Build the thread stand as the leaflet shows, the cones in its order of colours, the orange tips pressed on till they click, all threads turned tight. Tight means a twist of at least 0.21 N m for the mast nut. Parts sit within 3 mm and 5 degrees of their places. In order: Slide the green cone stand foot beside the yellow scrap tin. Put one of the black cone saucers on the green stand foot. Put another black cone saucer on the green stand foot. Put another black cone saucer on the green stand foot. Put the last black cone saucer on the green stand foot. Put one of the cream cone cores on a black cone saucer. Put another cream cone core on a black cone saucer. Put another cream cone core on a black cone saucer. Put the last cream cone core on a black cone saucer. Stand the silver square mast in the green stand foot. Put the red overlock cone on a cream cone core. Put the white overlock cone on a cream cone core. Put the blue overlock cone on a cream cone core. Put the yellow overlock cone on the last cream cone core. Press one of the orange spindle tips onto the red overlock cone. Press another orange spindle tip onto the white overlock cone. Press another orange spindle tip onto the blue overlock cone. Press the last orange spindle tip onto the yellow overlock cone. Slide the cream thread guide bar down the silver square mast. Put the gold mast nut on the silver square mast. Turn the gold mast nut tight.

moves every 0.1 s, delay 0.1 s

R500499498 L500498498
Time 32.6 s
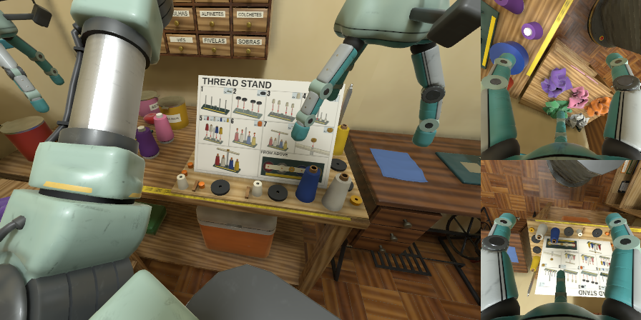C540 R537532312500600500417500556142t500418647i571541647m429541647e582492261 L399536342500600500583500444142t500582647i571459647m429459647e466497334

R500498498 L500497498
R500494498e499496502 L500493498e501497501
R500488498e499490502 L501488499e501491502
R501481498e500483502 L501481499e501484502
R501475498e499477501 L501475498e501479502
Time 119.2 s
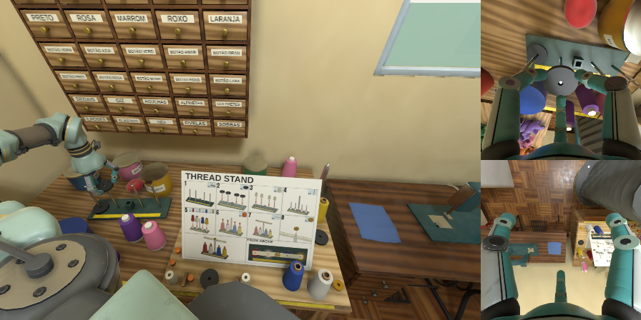C540 R615532247500600500417500556142t500418647i571541647m429541647e623504185 L376634375500600500576500565051t500533646i529484646m471483646e379553308

hold
L500507499
L500516499
L501527499
L501533499
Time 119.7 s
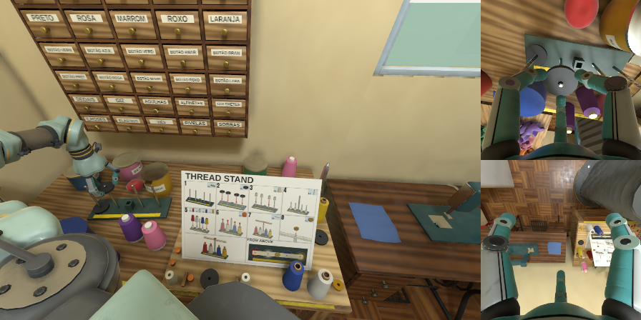C540 R615532247500600500417500556142t500418647i571541647m429541647e623505185 L375638375500600500576500565051t500533646i529484646m471483646e379553309

L501536499
L500536498
L500533498
L499528498
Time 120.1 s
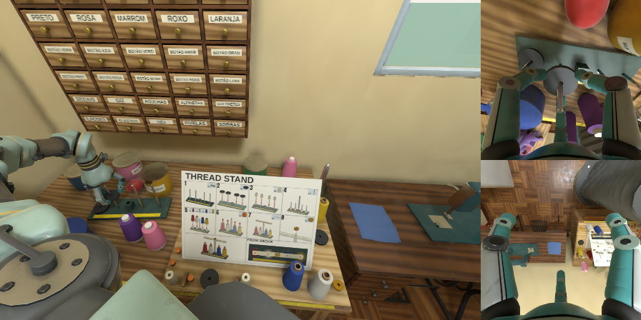C540 R615532247500600500417500556142t500418647i571541647m429541647e623504184 L376650375500600500576500565051t500533646i529484646m471483646e382556313

L500521499
L500515498
L500508499
L500503498
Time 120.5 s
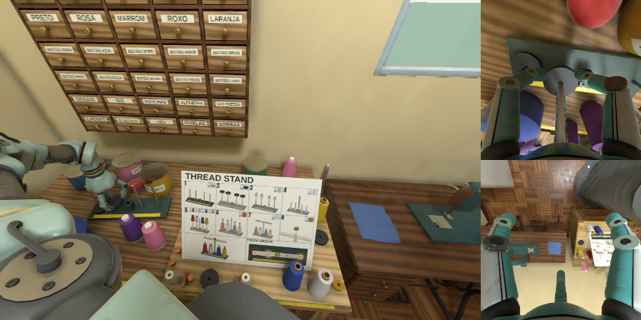C540 R615532247500600500417500556142t500418647i571541647m429541647e623504184 L375657375500600500576500565051t500533646i529484646m471483646e384558317

hold
hold
hold
Lt500496499i494503498m505504498
Lt500498500i498501500m502501500
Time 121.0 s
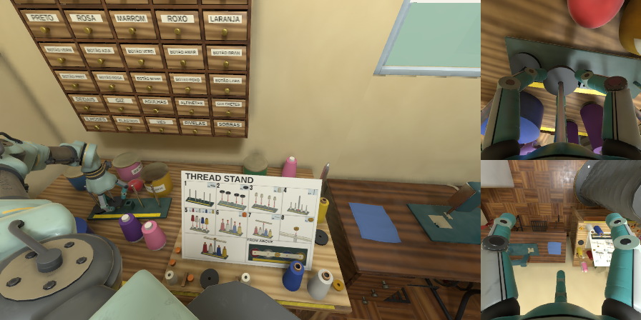C540 R615532247500600500417500556142t500418647i571541647m429541647e623504184 L375658375500600500576500565051t500533646i529484646m471483646e385559318

Lt500501500i501500500m499499500
Lt500502500i502499500m498498500
Lt500503500i503498500m497498500
Lt500504500i504498500m496498500
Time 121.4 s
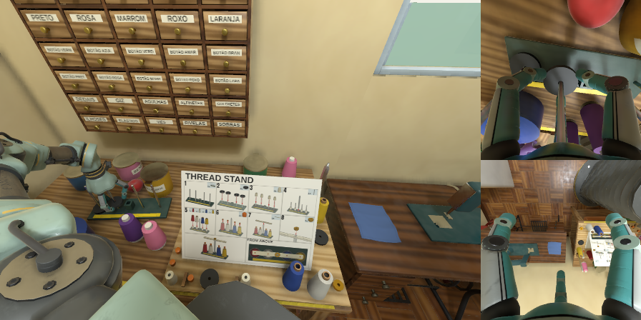C540 R615532247500600500417500556142t500418647i571541647m429541647e623504184 L375658375500600500576500565055t500536646i531483647m470482647e385559318

Lt500504500i504497500m495497500
Lt500504500
Li502498500
hold
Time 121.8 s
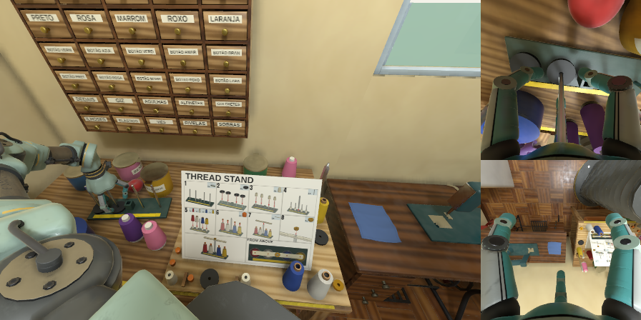C540 R615532247500600500417500556142t500418647i571541647m429541647e623504184 L375658375500600500576500565065t500540646i535480647m465480647e385559318

hold
L501498499
L501496499
L501486499
L500473499
L500458499e488491481
L501447497e485490478
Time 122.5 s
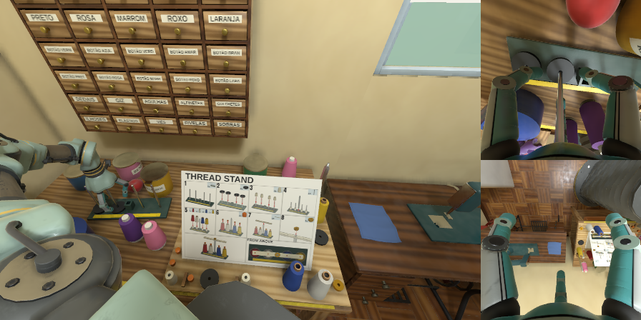C540 R615532247500600500417500556142t500418647i571541647m429541647e623504184 L376655375500600500576500565066t500541646i535480647m465479646e384558316

L507440494e484490475
L514438490e485490474
L527446484e487489474
L539457478e488493476
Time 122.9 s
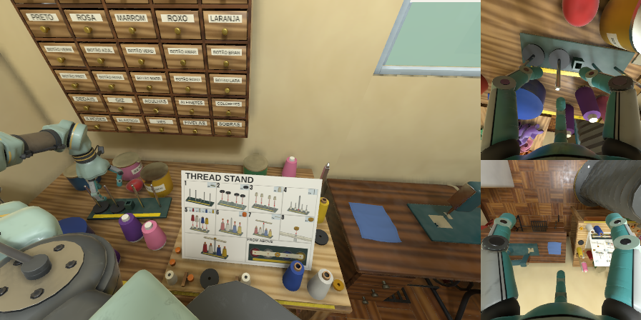C540 R615532247500600500417500556142t500418647i571541647m429541647e623504185 L378637374500600501576500565066t500541646i535480647m465479646e378554307

L550474472
L555488469
L558500466
L559506466
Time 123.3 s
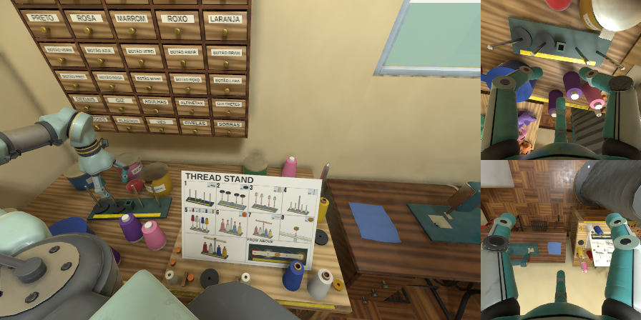C540 R615532247500600500417500556142t500418647i571541647m429541647e623504185 L392627367499600501576500565066t500541646i535480647m465479646e375552300

L559508466
L558509466e502506506
L553508469
L547506472
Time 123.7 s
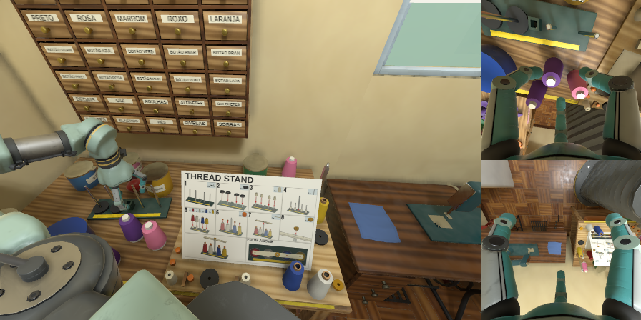C540 R615532247500600500417500556142t500418647i571541647m429541647e623504185 L413630355499600501576500565066t500541646i535480647m465479646e374552300

L537502478
L528498483
L517497489
hold
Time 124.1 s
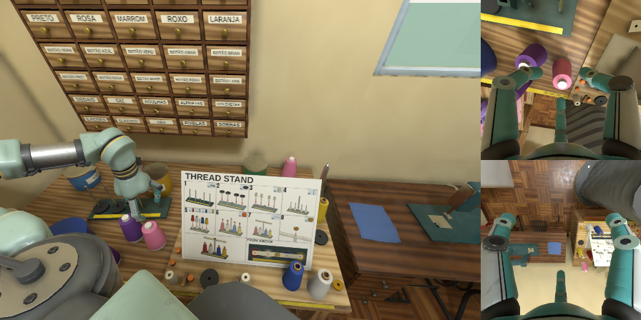C540 R615532247500600500417500556142t500418647i571541647m429541647e622505185 L424631349499600501576500565066t500541646i535480647m465479646e375553302

hold
hold
L500498499
hold
B500498501
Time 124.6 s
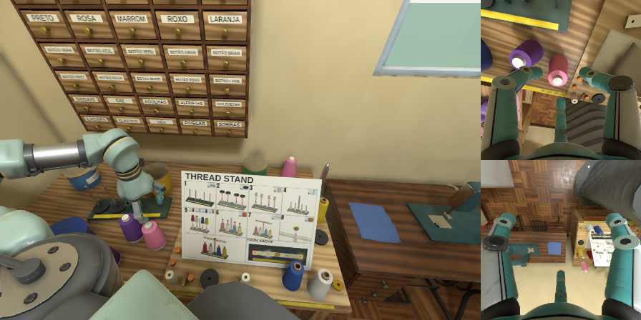C540 R615532247500600500417500556142t500418647i571541647m429541647e623505185 L426631348500600500576500565066t500541646i535480647m465479646e376553303

B499491505
B499481512
B499470518
B498461523
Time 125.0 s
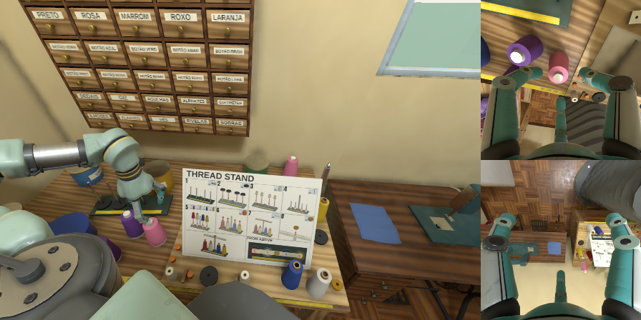C541 R615531247500600499417501556142t500418647i571541647m429541647e623505183 L427631347500600500576500565066t500541646i535480647m465479646e377553303

B498453528
B498446532
B498440535
B498437537
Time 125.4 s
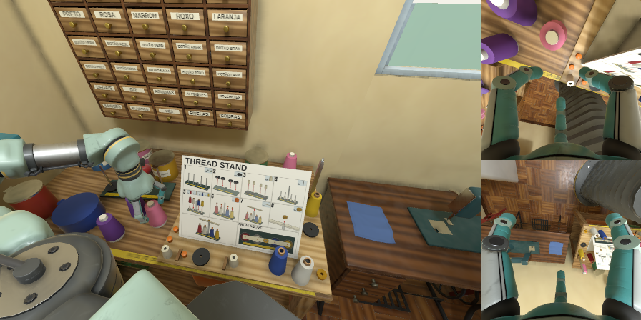C540 R615532247500600500417500556142t500418647i571541647m429541647e620505185 L427630348500600501576500565066t500541646i535480647m465479646e375553306

B499436538
B499436539
B498437538
B498440536
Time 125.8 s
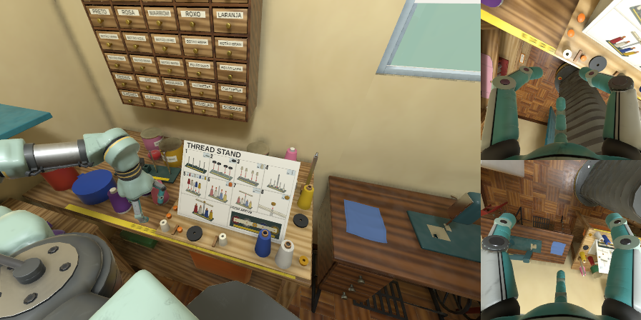C540 R615532247500600500417500556142t500418647i571541647m429541647e619505185 L426631348500600500576500565066t500541646i535480647m465479646e374553307

B498445532
B498451529
B498459524
B499468519
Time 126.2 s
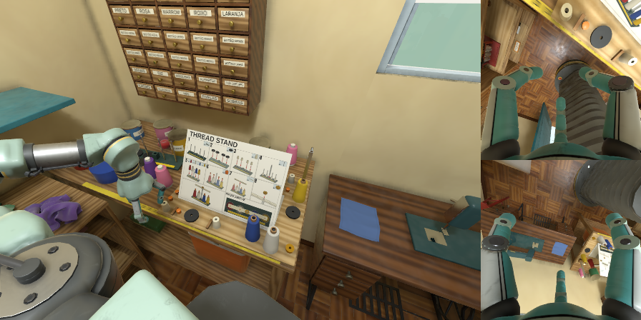C540 R615532247500600500417500556142t500418647i571541647m429541647e619505186 L426630348499600501576500565066t500541646i535480647m465479646e374553306

B499478513
B499488508
hold
hold
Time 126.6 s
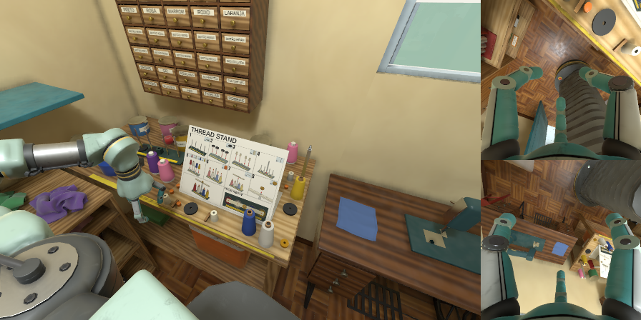C540 R614532248500600500417500556142t500418647i571541647m429541647e621504186 L426630348499600501576500565066t500541646i535480647m465479646e374553304

hold
hold
hold
hold
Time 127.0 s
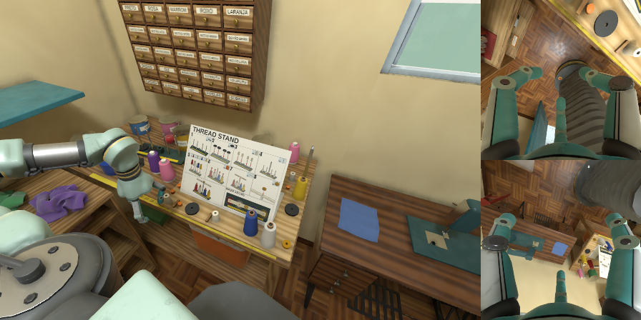C540 R615532247500600499417500556142t500418647i571541647m429541647e623505184 L427631348500600500576500565066t500541646i535480647m465479646e376553302

L501485498t500502500i502499500m498499500
L501471499
L503455499
L510445499
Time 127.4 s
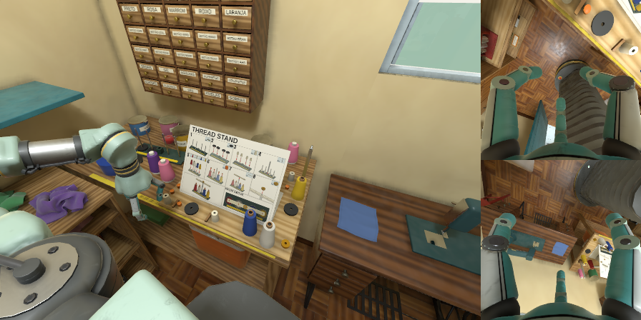C540 R615532247500600500417500556142t500418647i571541647m429541647e622505185 L427624348500600501576500565069t500542646i537479647m463479646e375552301

L522442499500501500500
L535445500500504500500
L548455500500510500500
L556466501500516500500
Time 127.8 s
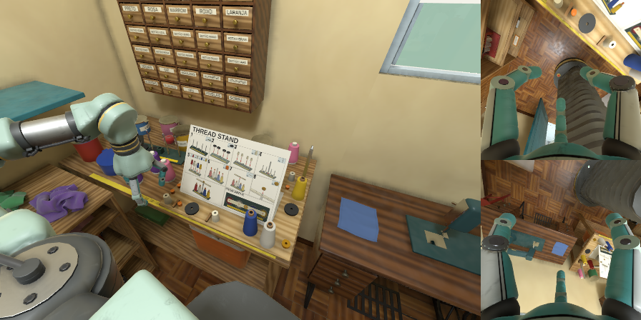C540 R615532247500600500417500556142t500418647i571541647m429541647e623505185 L434608348500600501577499564069t500543646i537479647m463478646e377551305

L563478501499519500500
L568486501499519500500
L571490502500518500500
Re500500500 L572491502500517500500e560505558
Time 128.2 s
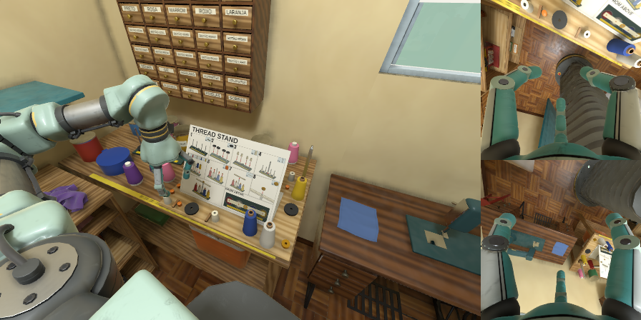C540 R615532247500600500417500556142t500418647i571541647m429541647e622504185 L454601349500600500588500547069t500543646i537479647m463478646e388553322

L572492503500517500500
L572492504500517500500
L571492507500517500500
L571492509500517500500
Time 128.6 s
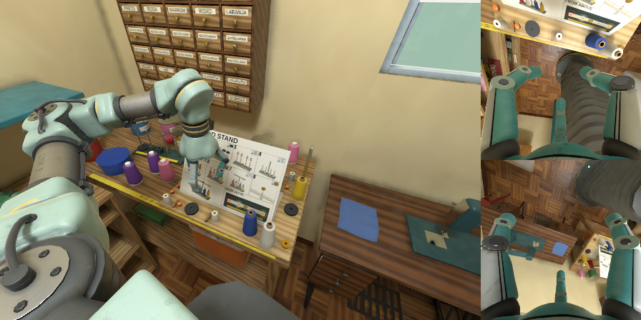C540 R614532247500600500417500556142t500418647i571541647m429541647e622504184 L478598351500600500596500529069t500543646i537479647m463478646e407555340

L571492512500517500500
L570492513500517500500
L569492516501517499500
L569492518501517499500
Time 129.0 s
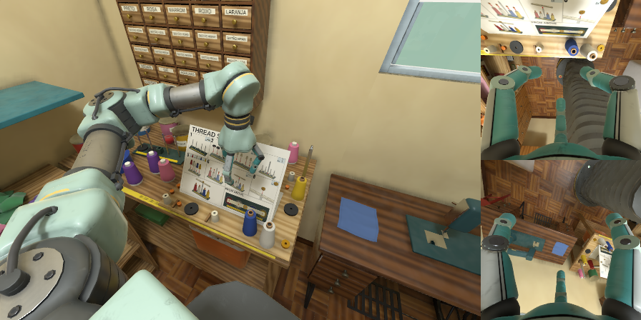C540 R614532247500600500417500556142t500418647i571541647m429541647e622504184 L501596355499600500599501510069t500543646i537479647m463478646e430553351

L568492520501517499500
L568492521500516499500
L567493522500517500500
L567495523501517499500
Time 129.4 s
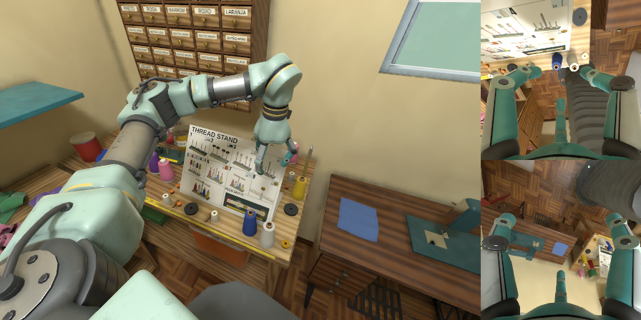C540 R614532247500600500417500556142t500418647i571541647m429541647e622504184 L523594362499600499600501491069t500543646i537479647m463478646e452549355

L564503522501519499500
L560513521501519499500
L550530518501515499500
L539546514
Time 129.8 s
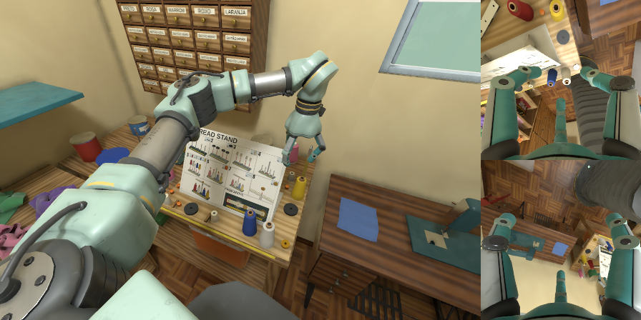C540 R614532247500600500417500556142t500418647i571541647m429541647e621504184 L544596369499600499596501471069t500543646i537479647m463478646e474546353

L524560509e531541493
L512567505e519547495
L503566502e509547496
L499559500e506540496
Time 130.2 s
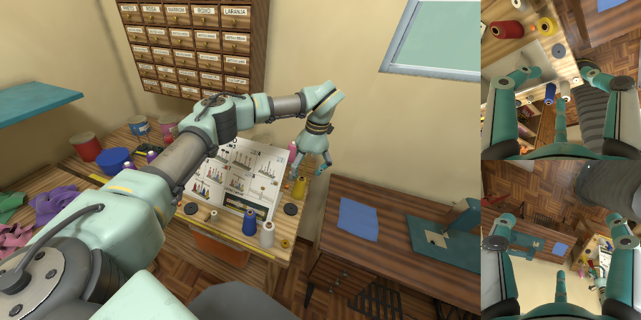C540 R614532247500600500417500556142t500418647i571541647m429541647e621504184 L553617372499600500594501466069t500543646i537479647m463478646e486559351

L498547500e503533495
L498536499
L498521499500500500500
hold
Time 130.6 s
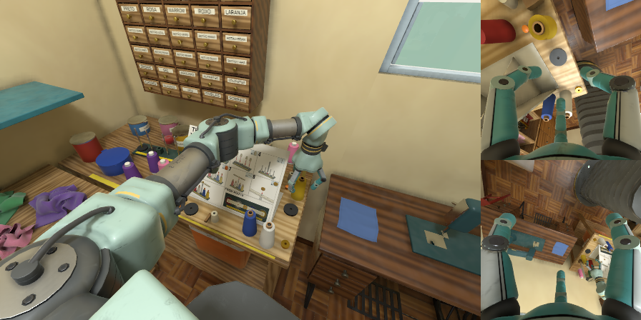C540 R614532246500600500417500556142t500418647i571541647m429541647e622505184 L553631372500600500594500466069t500543646i537479647m463478646e486567350

hold
hold
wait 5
L497499500
hold
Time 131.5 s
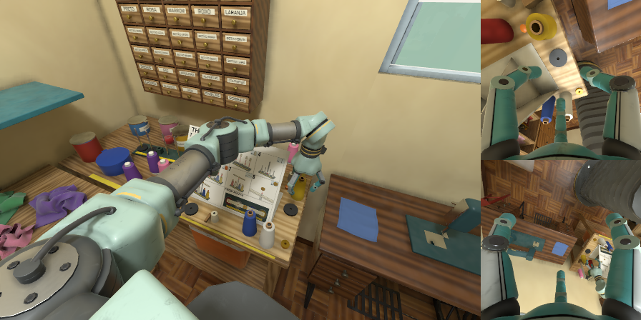C540 R614532247500600500417500556142t500418647i571541647m429541647e622505184 L553632373499600500594501466069t500543646i537479647m463478646e486569349

L497499500
L497499500
hold
hold
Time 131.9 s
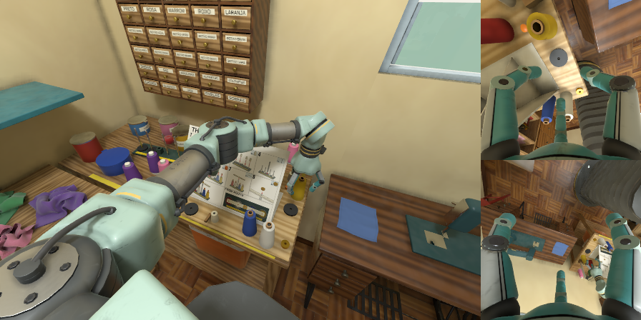C540 R614532247500600500417500556142t500418647i571541647m429541647e622505184 L553632373500600500594500466069t500543646i537479647m463478646e486569350

hold
L498495500
L497496500
L496510500
L496529501
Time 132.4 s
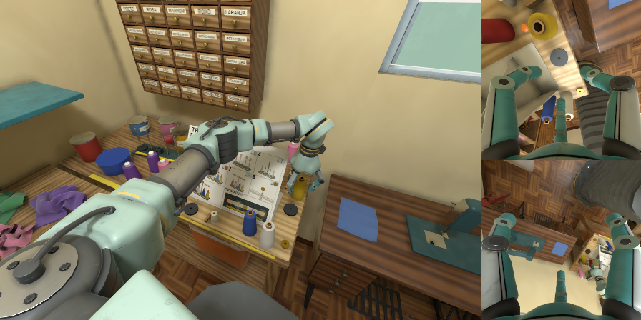C540 R614532247500600500417500556142t500418647i571541647m429541647e622505184 L553632373500600500594500466069t500543646i537479647m463478646e486569350

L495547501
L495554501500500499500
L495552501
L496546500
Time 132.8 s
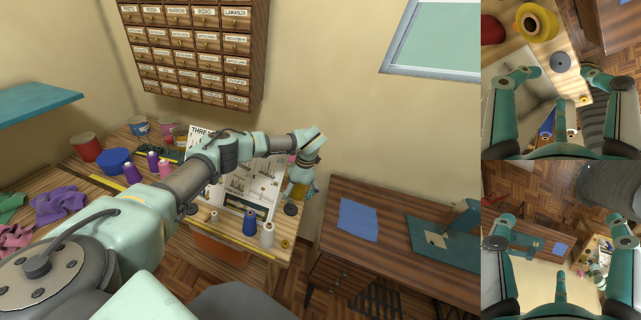C540 R614532247500600500417500556142t500418647i571541647m429541647e622505184 L552646374500600500594500466069t500543646i537479647m463478646e486576348

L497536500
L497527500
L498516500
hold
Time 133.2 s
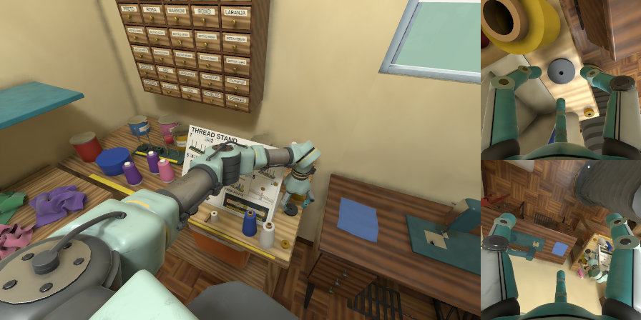C540 R614532246500600500417500556142t500418647i571541647m429541647e622505184 L551659374500600500594500466069t500543646i537479647m463478646e488584345

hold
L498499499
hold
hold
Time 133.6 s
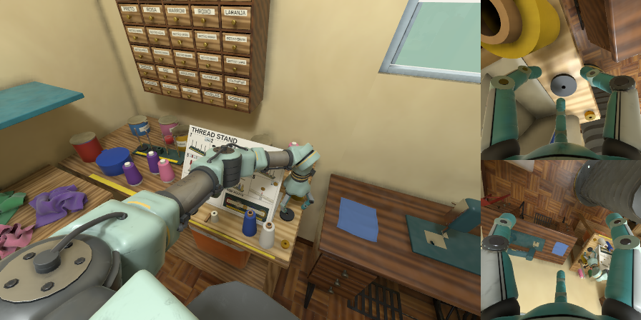C540 R614532247500600500417500556142t500418647i571541647m429541647e622505184 L551660374500600500594500466069t500543646i537479647m463478646e488585345

hold
L499487499500501500500i499500500
L501475498500503500500t500496499i495503499m505503499
L512464494500505500500t500498500i498501500m502501500
L519463487500508500500t500497500i496502500m504503500
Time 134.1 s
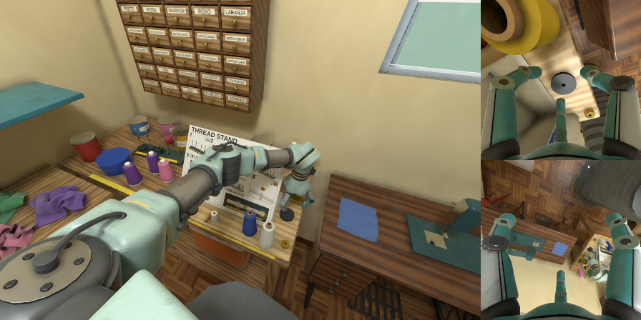C540 R614532247500600500417500556142t500418647i571541647m429541647e622505184 L551657374500600500594500465068t500542646i536479646m463479646e487583345

L509467481500511500500t500500501i501499501m500500501
L490476478500512500500e483492509
L479495485500509500500m499499500
L480514492499506500500i501500500
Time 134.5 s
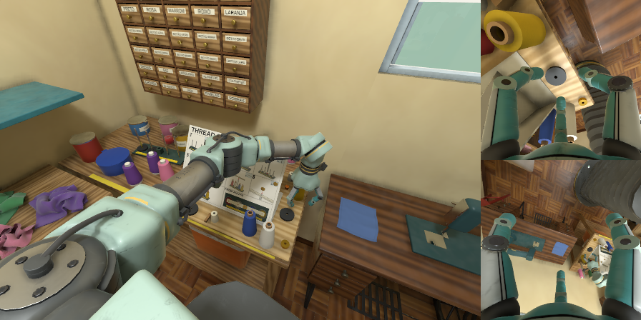C540 R614532247500600500417500556142t500418647i571541647m429541647e621505184 L554647369500600500589500455064t500540647i534480647m466480647e487577348

L485527498
L488532501
L490529501
L490525501
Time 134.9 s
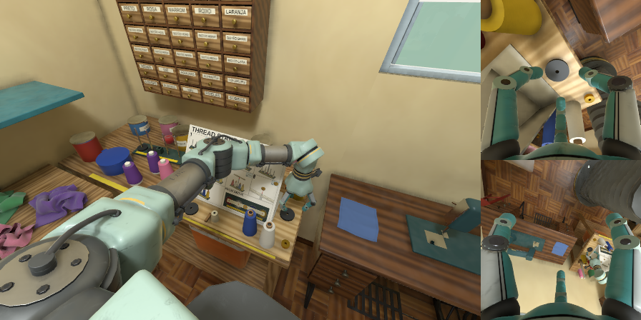C540 R614532247500600500417500556142t500418647i571541647m429541647e622504184 L550653367500600500587500451065t500540647i535480647m465480646e483581348

L492515500
hold
hold
hold
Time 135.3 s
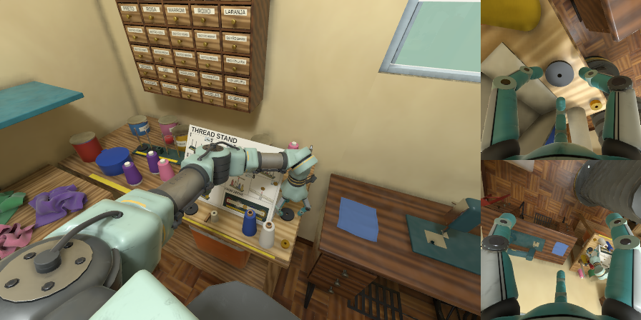C540 R614532247500600500417500556142t500418647i571541647m429541647e621504184 L547659368500600499587500451065t500540647i535480647m465480646e481585347

hold
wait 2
L499500499
L498502499
L498505500
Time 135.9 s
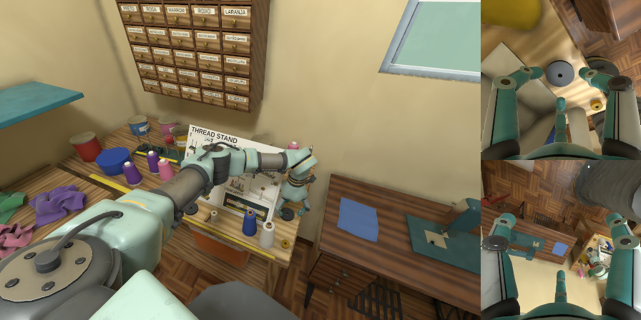C540 R614532247500600500417500556142t500418647i571541647m429541647e621504184 L547660368500600500587500451065t500540647i535480647m465480646e481585347

L498506500
L498506500
L499506499501501500500
L499506499
